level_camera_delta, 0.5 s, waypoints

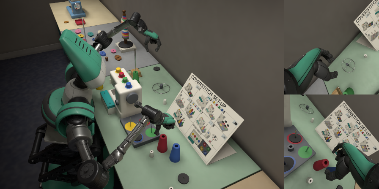R 99 859 775, 1 100 0, 71 -1 70, 43, tips 15 7 119, 15 86 120, 7 44 74, -10 40 66, -21 39 60. L 60 691 1292, -1 100 0, -99 -1 -15, 39, tips 15 -20 125, 24 -73 126, 6 -74 126, -10 -40 66, -21 -39 60. Base. Camera 1008, 0 63 77, 100 0 0

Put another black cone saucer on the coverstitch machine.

R554519396501566501500t500500500i500500500m500500500r500500500l500500500 L500500500t500500500i500500500m500500500l500500500 B500500500
